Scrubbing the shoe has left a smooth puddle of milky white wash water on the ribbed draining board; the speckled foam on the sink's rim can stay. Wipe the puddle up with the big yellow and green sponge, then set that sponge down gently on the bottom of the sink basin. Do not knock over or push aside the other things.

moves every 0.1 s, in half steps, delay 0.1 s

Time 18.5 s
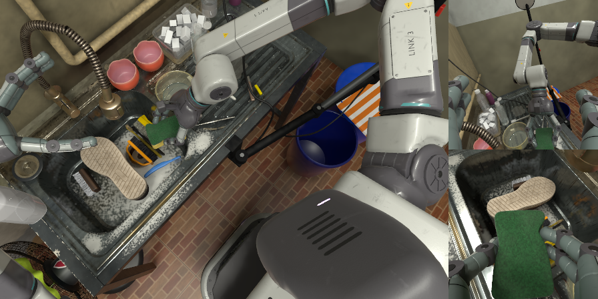C572 R466680328441579483465494593044t500468646i512528647m488529647e584596364 L436610307585507553549530418126t500575645i512426647m488426647e427664210

R558470576501512502500e592516492
R567474575501512502500e595522485
R569472567500512503500e596528480
R572472557500510503500e595530472
R574472543501508502500e590536469
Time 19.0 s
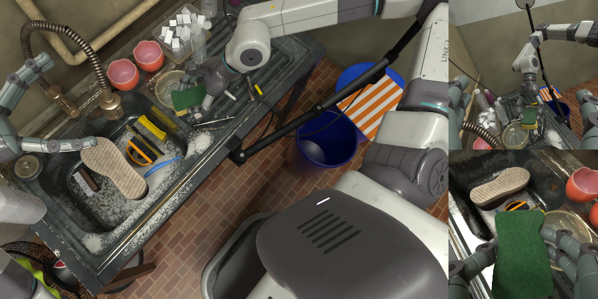C572 R483673348437577489475493597044t500468646i512528647m488529647e611602359 L436610307585507553549531418126t500575645i512426647m488426647e427664210

R567480526500506500500e576548469
R555482513500504500500e560554470
R547488501500500500500e549560473
R539490490500498500500e539562475
R531490481498496501500e526566474
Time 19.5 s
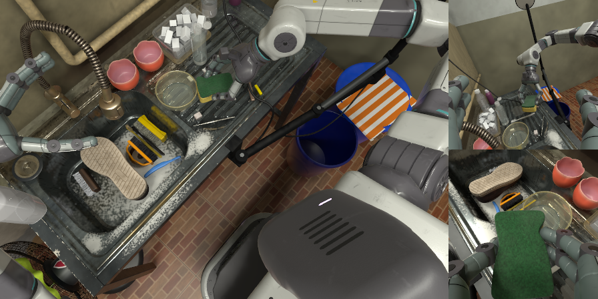C572 R499669351436576490477493597044t500468646i512528647m488529647e630621350 L436610307585507553549530418126t500575645i512426647m488426647e427665210

R522490472498492501500e518574480
R517486461500486503500e507570483
R513486442501482502500e499552488
R505482433501478502500e492530499
R499480442500480503500e486506508
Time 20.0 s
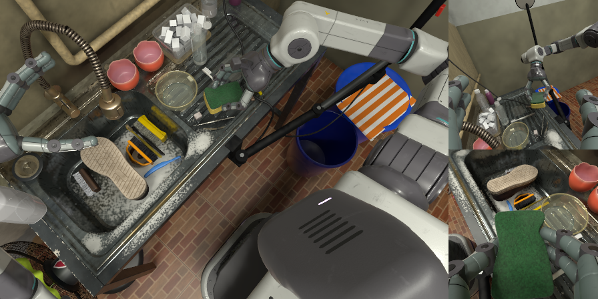C572 R502666340436575482465492593044t500468646i512528647m488529647e632639345 L436610307585507553549531418126t500575645i512426647m488426647e427664210

R499486460498486501500e488498511
R499490474500492500500e490498510
R499492481500494500500e491498509
R501494487498496501500
R501496492
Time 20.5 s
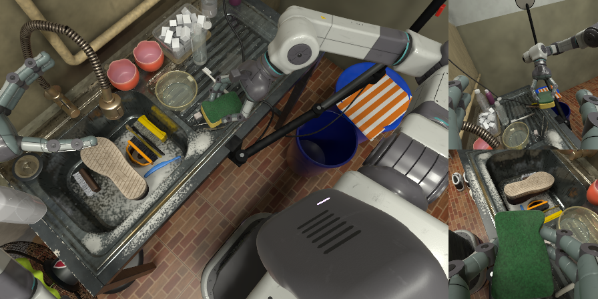C572 R501664333437574476457493590044t500468646i512528647m488529647e630640346 L436610307585507553549531418126t500575645i512426647m488426647e427665210

R502496496
hold
hold
R489502488502500499500e488470518
R476508480e469480526
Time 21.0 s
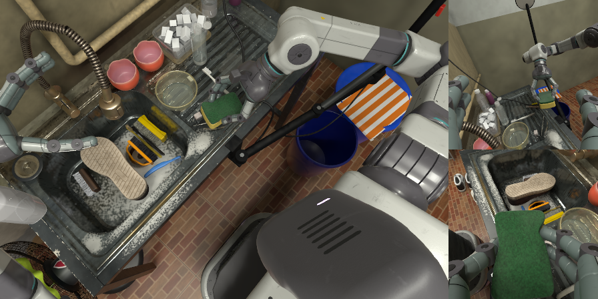C572 R500665332437574476457493590044t500468646i512528647m488529647e629638348 L436610307585507553549531418126t500575645i512426647m488426647e427665210

R466510475502500496500e451524527
R459514470502500496500
R454514466502498496500
R444520458502500496500
R426524447504500495500
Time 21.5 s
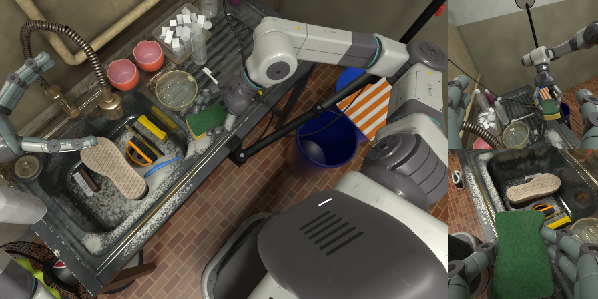C572 R486671323441577477457493590044t500468646i512528647m488529647e611651353 L436610307585507553549531418126t500575645i512426647m488426647e427664210

R416528439504500492500
R412530437504500492500
R412530437505500494500
R412530437505500494500
R412530437504500492500
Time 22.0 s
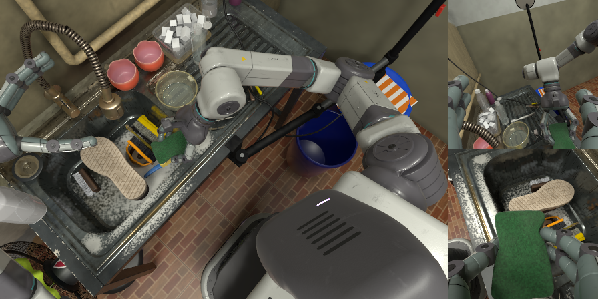C572 R464679308446582480456493589044t500468646i512528647m488529647e577667352 L436610307585507553549531418126t500575645i512426647m488426647e427664210

R412530440504500492500e382526467
R412530440503500493500e389520460
R413530439504500495500e397512457
R413530439505500494500e399504453
R414532440505502494500
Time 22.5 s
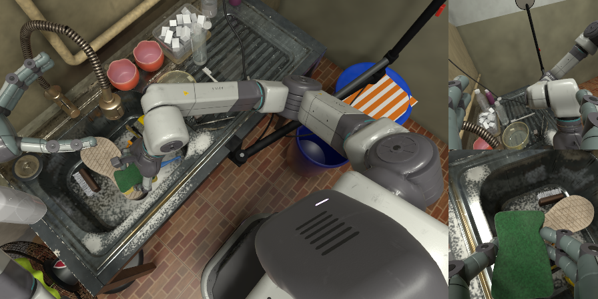C572 R440688292452586482455493589044t500468646i512528647m488529647e547670341 L436610307585507553549531418126t500575645i512426647m488426647e427665210

R413534441504502495500
R414540443504500495500
R429552454503498493500
R446564467503494493500e455504449
R464576484502490496500e474512459
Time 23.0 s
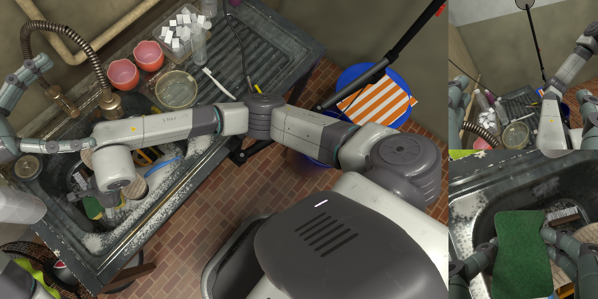C572 R420702278459590485453493588044t500468646i512528647m488529647e527669327 L436610307585507553549531418126t500575645i512426647m488426647e427665210

R477584494503490498500e488514469
R487582502502488499500e497514478
R493578505502482499500e499514481
R499568508500474500500e502514486
R501564509497468502500
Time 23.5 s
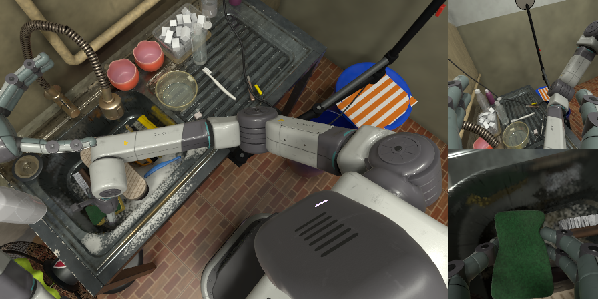C572 R415724278464591480439493579044t500468646i512528647m488529647e526672321 L436610307585507553549531418126t500575645i512426647m488426647e427665210

R502554510496466505500
R502548510498468504500
R503538508500478503500
R504526502498490501500
R503518500
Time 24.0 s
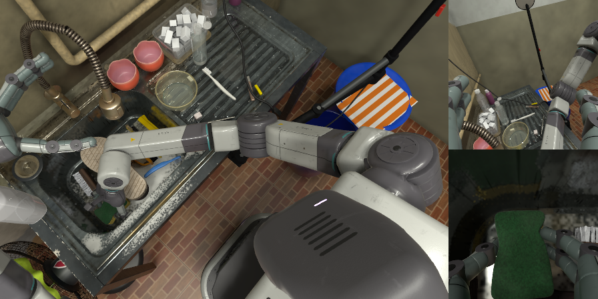C572 R415737280468590470423493563044t500468646i512528647m488529647e526674319 L436610307585507553549531418126t500575645i512426647m488426647e427665210

R503516500
R502510499
hold
hold
hold
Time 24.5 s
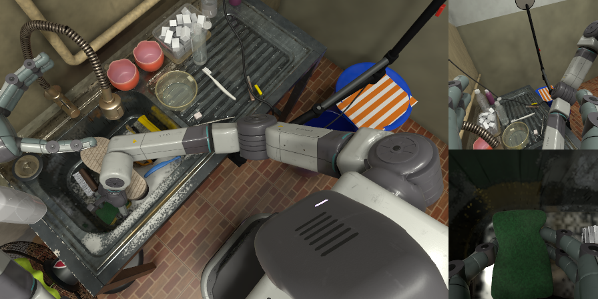C572 R415739280468590470423493563044t500468646i512528647m488529647e526675318 L436610307585507553549531418126t500575645i512426647m488426647e427665210

R503498500t500503500i500499500m500498500
Rt500495500i500507500m500506500
Rt500488500i500515500m500514500
Rt500487499i500515499m500514499
Rt500489499i500513499m500513499
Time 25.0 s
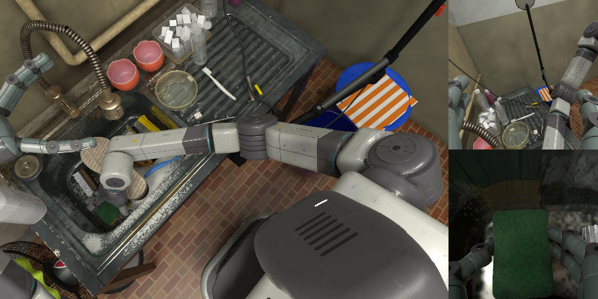C572 R416739280468590470423493563066t500457646i512541647m488541647e526675318 L436610307585507553549531418126t500575645i512426647m488426647e427665210

Rt500495499i500506499m500506499
Rt500499500i500502500m500502500
hold
R502488499
R502474499
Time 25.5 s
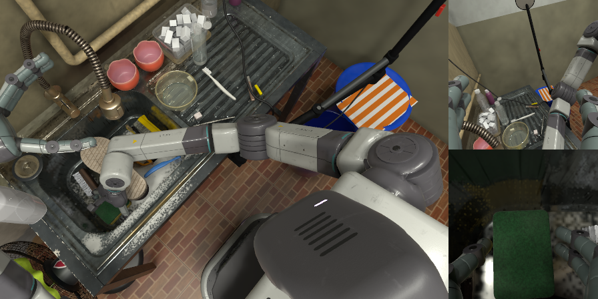C572 R415739280468590470423493563077t500453645i512546646m488546647e526675318 L436610307585507553549531418126t500575645i512426647m488426647e427665210

R502460499500506500500
R502452496502514499500
R504450492502522499500
R503448491503530498500e498494504
R504442492503534498500e496494501
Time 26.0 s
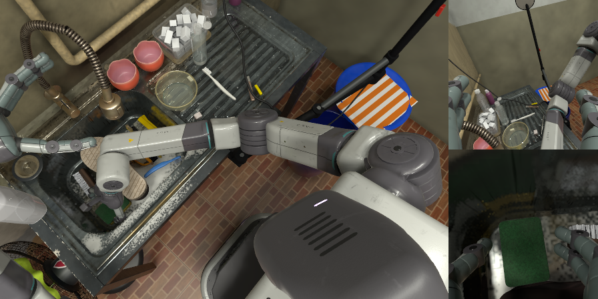C572 R415727278464591477434493575077t500453645i512546646m488546647e526673321 L436610307585507553549531418126t500575645i512426647m488426647e427665210

R506438491502532499500
R510428493498528501500
R514412492496522505500
R524400496496518508500
R534402496494516512500e521498527
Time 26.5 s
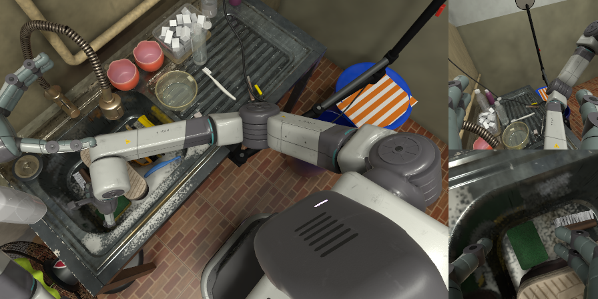C572 R419704277456588485455493589077t500453645i512546646m488546647e527670326 L436610307585507553549531418126t500575645i512426647m488426647e427665210

R540410494493514515500e526506523
R541428496495512513500e527506521
R535442498497508509500
R525462497496506505500
R513478498498504504500
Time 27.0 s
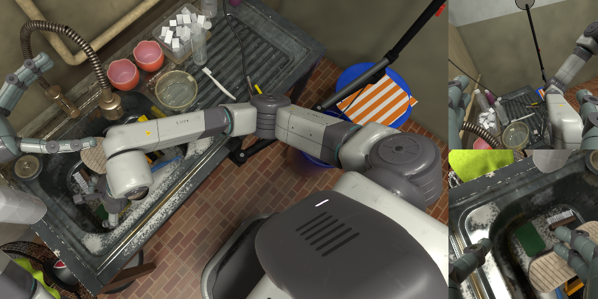C572 R427689276447583486464493593077t500453645i512546646m488546647e533671331 L436610307585507553549531418126t500575645i512426647m488426647e427665210

hold
hold
hold
hold
hold
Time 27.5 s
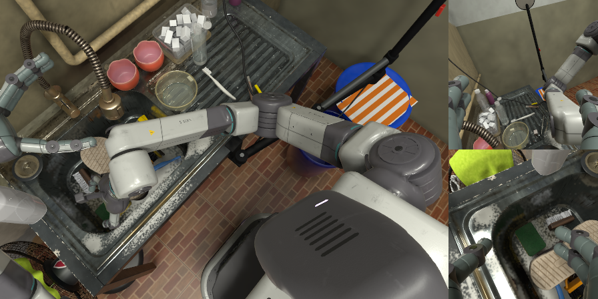C572 R427688276446583486465493593077t500453645i512546646m488546647e534671332 L436610307585507553549531418126t500575645i512426647m488426647e427665210

hold
hold
hold
hold
hold
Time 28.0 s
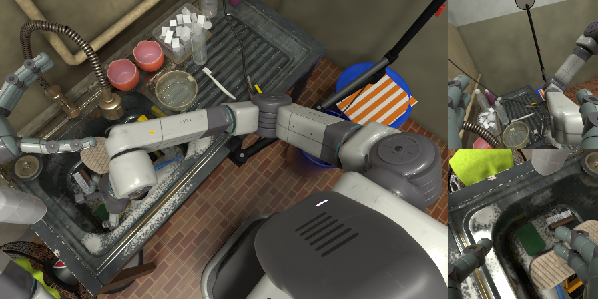C572 R427688276446583486465493593077t500453645i512546646m488546647e534671332 L436610307585507553549531418126t500575645i512426647m488426647e427665210

hold
hold
hold
hold
hold
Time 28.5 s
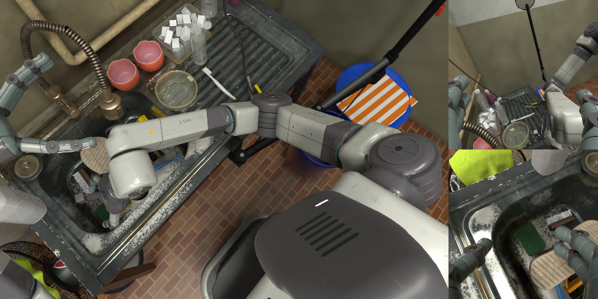C572 R427688276446583486465493593077t500453645i512546646m488546647e534671332 L436610307585507553549531418126t500575645i512426647m488426647e427665210

hold
hold
hold
hold
hold
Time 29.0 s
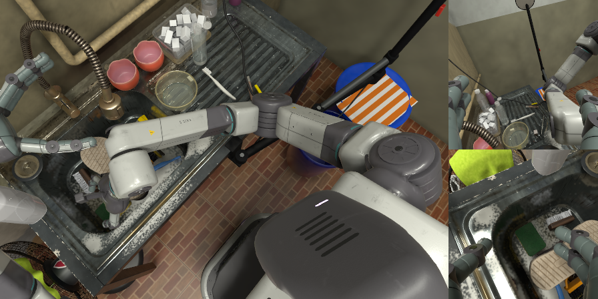C572 R427688276446583486465493593077t500453645i512546646m488546647e534671332 L436610307585507553549531418126t500575645i512426647m488426647e427665210

done
